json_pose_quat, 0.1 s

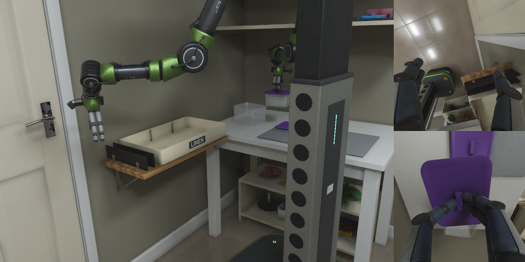R 439 -553 218, 0 0 -100, -26 96 0, 8, tips 0 -13 143, 12 12 146, -12 12 146. L 450 623 235, 2 1 -100, 96 -29 2, 126, tips 0 75 145, 12 -74 147, -12 -74 147. Base. Camera -697 1143 598, 71 -64 -30, -68 -73 -4
{"right": {"position": [0.439, -0.553, 0.218], "rotation": [0.001, 0.133, -0.991, 0.000], "gripper": 0.008, "thumb": [0.000, -0.013, 0.143], "index": [0.012, 0.012, 0.146], "middle": [-0.012, 0.012, 0.146]}, "left": {"position": [0.450, 0.623, 0.235], "rotation": [0.001, 0.803, 0.596, 0.013], "gripper": 0.126, "thumb": [0.000, 0.075, 0.145], "index": [0.012, -0.074, 0.147], "middle": [-0.012, -0.074, 0.147]}, "base": [0.000, 0.000, 0.000]}

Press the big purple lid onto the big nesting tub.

{"right": {"position": [0.439, -0.553, 0.219], "rotation": [0.000, 0.133, -0.991, 0.001], "gripper": 0.000, "thumb": [0.000, -0.003, 0.140], "index": [0.012, 0.003, 0.142], "middle": [-0.012, 0.004, 0.142]}, "left": {"rotation": [0.002, 0.803, 0.596, 0.013]}, "base": [0.044, -0.004, 0.024]}
